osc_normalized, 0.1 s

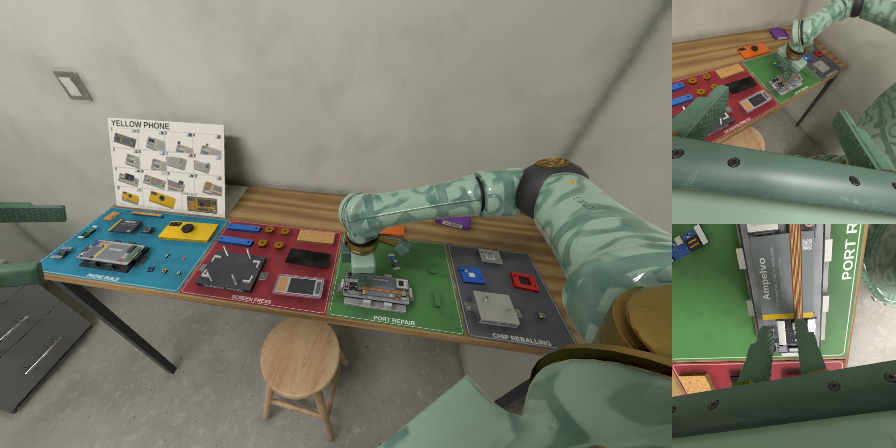R 419 -282 60, 2 -8 -100, -86 51 -6, 24. L 453 142 372, 1 -92 -39, -99 -5 9, 110. Base. Camera 126 -42 568, 64 -37 -67, -50 -87 0

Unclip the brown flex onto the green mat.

[-0.015, 0.019, -0.005, 0.037, 0.009, -0.071, 0.56, 0.000, 0.000, 0.000, 0.000, 0.000, 0.000, -1.00, 0.000, 0.000, 0.000]
